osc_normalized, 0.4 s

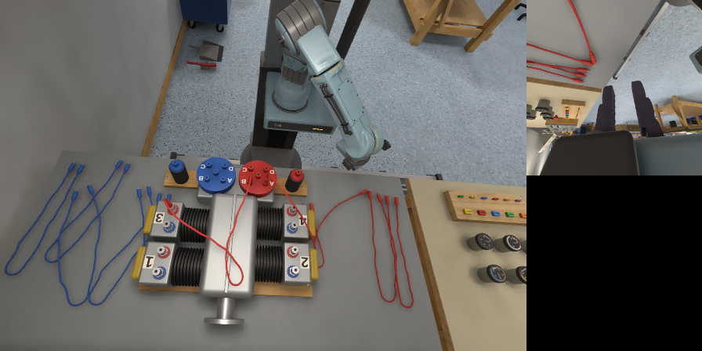R 463 191 175, -16 29 -94, -83 -56 -4, 21. Base. Camera 901 -174 883, -47 7 -88, -4 99 10

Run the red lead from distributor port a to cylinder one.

[0.127, 0.408, -0.394, 0.325, 0.252, -0.066, 0.42, 0.000, 0.000, 0.000]
